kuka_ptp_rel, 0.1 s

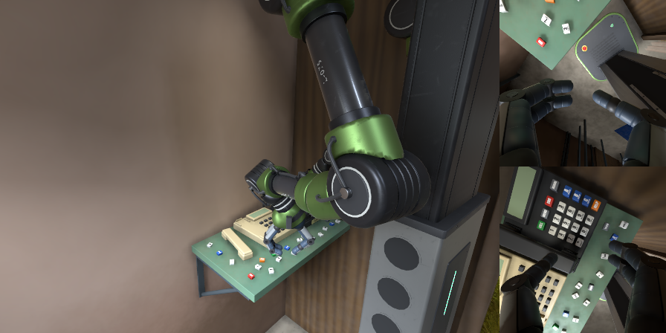R joints -1 -26 109 17 -43 130, 381 -227 917, 16 -22 -96, -80 -60 0, 76, tips 0 -47 146, 12 46 147, -12 46 147. L joints -10 -39 120 33 -103 58, 159 146 937, -1 1 -100, -69 -73 0, 26, tips 0 22 130, 12 -21 131, -12 -21 131. Torso joints 826. Base. Camera -291 599 1392, 77 -56 -30, -59 -81 0

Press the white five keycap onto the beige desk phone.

R: PTP_REL {A1 -0.07, A2 -0.09, A3 0.08, A4 -0.07, A5 0.05, A6 0.09}
R: GRIP(76.0)
L: PTP_REL {A1 0.07, A2 -0.10, A3 0.04, A4 -0.03, A5 0.03, A6 -0.10}
L: GRIP(26.1)
SET_base({forward 10.2, left -5.1, turn_left 0.10})
